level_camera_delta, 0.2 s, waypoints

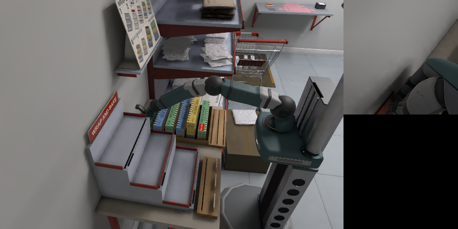R -245 965 1073, -57 67 -47, -18 45 87, 0, tips 15 40 124, 18 51 125, 7 44 68. Base. Camera 1845, 0 62 78, 100 1 0

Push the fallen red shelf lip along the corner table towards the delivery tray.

R503499526503500500500t500503499i500500500m500500500 B500500500
